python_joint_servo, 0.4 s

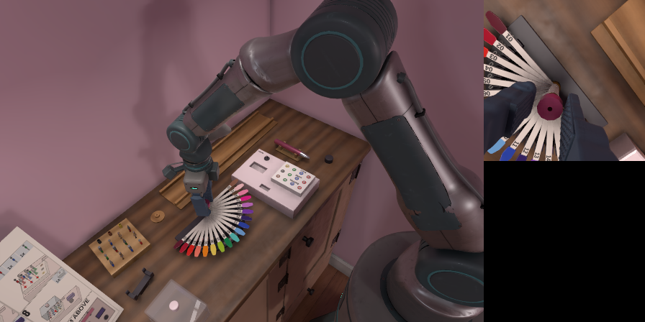R joints -13 32 105 0 43 158, 557 120 77, 1 0 -100, 58 -81 1, 31. Torso joints 217. Camera 112 413 768, 49 -48 -73, -74 -67 -6
arm.servo_j([-0.226, 0.566, 1.824, -0.008, 0.743, 2.752])
arm.gripper.move(0.031)
torso.move(0.217)

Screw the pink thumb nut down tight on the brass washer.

arm.servo_j([-0.236, 0.580, 1.797, -0.003, 0.757, 2.041])
